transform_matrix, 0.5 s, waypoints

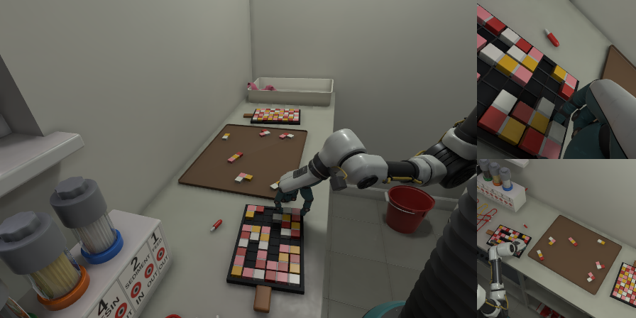R 427 -328 29, 2 -1 -100, 88 -48 2, 28, tips 15 17 124, 15 75 125, 6 45 63, -10 43 56, -22 41 51. Base. Camera 678 130 526, -20 -82 -53, -96 28 -7
matrix: 0.481 0.876 0.024 0.427 0.877 -0.481 -0.007 -0.328 0.005 0.024 -1.000 0.029; gripper: 0.028; thumb: 0.015 0.017 0.124; index: 0.015 0.075 0.125; middle: 0.006 0.045 0.063; ring: -0.010 0.043 0.056; little: -0.022 0.041 0.051
base: 0.000 0.000 0.000

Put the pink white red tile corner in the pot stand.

matrix: 0.481 0.876 0.024 0.428 0.877 -0.481 -0.007 -0.328 0.005 0.024 -1.000 0.029; gripper: 0.034; thumb: 0.015 0.014 0.124; index: 0.015 0.080 0.125; middle: 0.006 0.044 0.068; ring: -0.010 0.042 0.060; little: -0.022 0.040 0.054
